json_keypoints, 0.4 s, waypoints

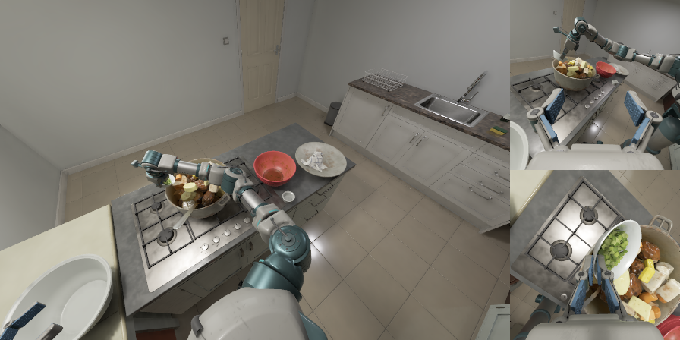R 692 -226 319, 38 3 -92, 32 -94 11, 5. L 431 188 477, 16 -98 -13, -94 -19 27, 96. Base. Head -57 49. Camera 31 -64 993, 36 -55 -75, -84 -55 0
{"right": {"points": [646.4, -229.2, 430.1, 688.3, -214.4, 317.9, 696.3, -237.5, 320.5]}, "left": {"points": [412.5, 305.3, 493.1, 376.4, 177.0, 493.1, 485.9, 198.7, 461.4]}, "base": [0.0, 0.0, 0.000], "head": [-0.989, 0.849]}

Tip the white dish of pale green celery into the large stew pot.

{"right": {"points": [642.2, -272.0, 428.5, 693.5, -231.0, 327.5, 698.9, -250.0, 324.5]}, "left": {"points": [412.5, 305.0, 493.3, 376.4, 176.7, 493.1, 485.8, 198.4, 461.4]}, "base": [0.0, -0.1, 0.000]}
